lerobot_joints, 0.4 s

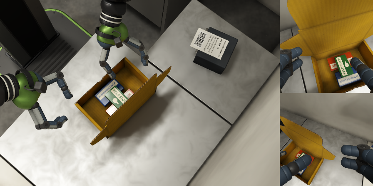R joints 12 -7 125 55 -101 48, 511 -160 1146, 72 28 -64, 46 -87 14, 45, tips 0 -32 129, 12 31 130, -12 30 131. L joints -10 -10 104 47 -70 47, 515 54 997, 69 -22 -68, -42 -90 -13, 86, tips 0 52 146, 12 -50 147, -12 -50 147. Torso joints 808. Base. Camera 764 -189 2030, -16 19 -97, 76 65 1
{"right_j1.pos": 11.7, "right_j2.pos": -7.3, "right_j3.pos": 125.1, "right_j4.pos": 55.4, "right_j5.pos": -101.2, "right_j6.pos": 48.0, "right_grip.pos": 36, "right_thumb_x.pos": 0.0, "right_thumb_y.pos": -31.9, "right_thumb_z.pos": 129.1, "right_index_x.pos": 11.5, "right_index_y.pos": 30.9, "right_index_z.pos": 130.5, "right_middle_x.pos": -11.5, "right_middle_y.pos": 30.4, "right_middle_z.pos": 130.8, "left_j1.pos": -9.9, "left_j2.pos": -10.3, "left_j3.pos": 104.1, "left_j4.pos": 47.4, "left_j5.pos": -69.9, "left_j6.pos": 47.1, "left_grip.pos": 68, "left_thumb_x.pos": 0.0, "left_thumb_y.pos": 52.3, "left_thumb_z.pos": 145.7, "left_index_x.pos": 11.5, "left_index_y.pos": -50.4, "left_index_z.pos": 146.7, "left_middle_x.pos": -11.5, "left_middle_y.pos": -50.5, "left_middle_z.pos": 146.7, "t1.pos": 807.5, "forward.pos": 0.0, "left.pos": 0.0, "turn_left.pos": 0.0}

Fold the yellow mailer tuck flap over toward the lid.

{"right_j1.pos": 18.4, "right_j2.pos": 0.6, "right_j3.pos": 98.5, "right_j4.pos": 65.0, "right_j5.pos": -105.1, "right_j6.pos": 6.3, "right_grip.pos": 36, "right_thumb_x.pos": 0.0, "right_thumb_y.pos": -32.6, "right_thumb_z.pos": 128.9, "right_index_x.pos": 11.5, "right_index_y.pos": 30.4, "right_index_z.pos": 130.4, "right_middle_x.pos": -11.5, "right_middle_y.pos": 30.6, "right_middle_z.pos": 130.9, "left_j1.pos": 5.7, "left_j2.pos": 3.6, "left_j3.pos": 86.6, "left_j4.pos": 39.9, "left_j5.pos": -95.0, "left_j6.pos": 7.2, "left_grip.pos": 39, "left_thumb_x.pos": 0.0, "left_thumb_y.pos": 32.4, "left_thumb_z.pos": 130.6, "left_index_x.pos": 11.5, "left_index_y.pos": -31.7, "left_index_z.pos": 132.8, "left_middle_x.pos": -11.5, "left_middle_y.pos": -31.8, "left_middle_z.pos": 132.8, "t1.pos": 807.5, "forward.pos": 0.0, "left.pos": -0.1, "turn_left.pos": 0.0}
